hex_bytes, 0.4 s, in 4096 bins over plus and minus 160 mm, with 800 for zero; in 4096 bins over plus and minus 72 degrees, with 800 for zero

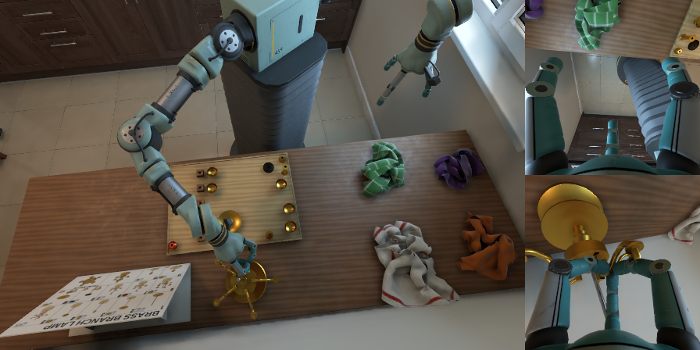R -62 838 57, 48 78 -41, 80 -58 -15, 6, tips 0 -13 132, 9 4 132, -8 5 132. L 401 614 553, 0 100 0, -75 0 -66, 142, tips 0 82 147, 71 -41 147, -71 -41 147. Base. Camera 1010, -2 92 39, 100 2 0

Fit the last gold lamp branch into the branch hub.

8077E7816803808805FFF800800800800800800800800800800800800800800800000800800800800800800800800800800800800
